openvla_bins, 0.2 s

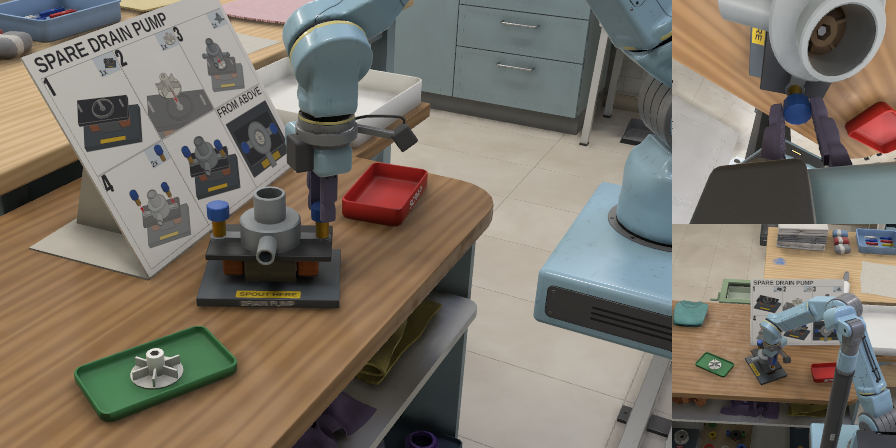R -12 -17 994, -1 89 45, -42 -42 81, 24. Camera 547, 1 -89 -46

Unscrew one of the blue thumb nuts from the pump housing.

131 127 130 129 55 89 0
